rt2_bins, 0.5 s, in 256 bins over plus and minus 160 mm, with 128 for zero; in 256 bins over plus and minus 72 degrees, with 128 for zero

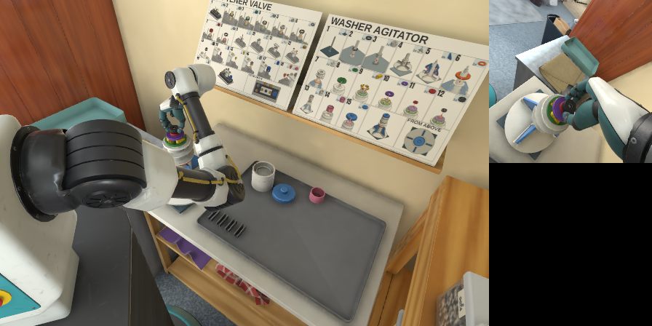R 469 -284 278, 0 0 -100, 64 77 0, 23, tips 14 32 123, 25 69 126, 5 69 124, -10 40 64, -21 39 58. Base. Camera -299 -286 820, 70 -22 -68, -27 -96 3

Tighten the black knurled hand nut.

0 127 129 128 128 128 42 235 127 123 133 128 130 129 128 130 130 128 128 125 128 128 125 128 128 128
